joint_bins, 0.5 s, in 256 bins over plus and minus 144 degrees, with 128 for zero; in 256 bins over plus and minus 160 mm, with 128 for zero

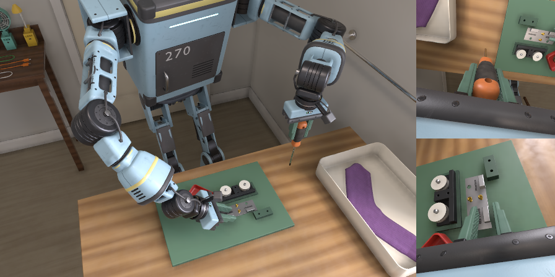R joints 95 29 -129 68 3 29 -112, 548 -121 34, 15 74 -65, 98 -20 0, 26. L joints 96 26 -76 86 -100 100 42, 526 130 248, -1 1 -100, -28 -96 0, 31. Torso joints 481. Base. Camera 993 -451 942, -61 35 -72, 51 86 -1

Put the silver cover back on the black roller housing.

127 128 128 127 128 128 128 0 128 128 128 128 128 128 128 0 128 128 128 128
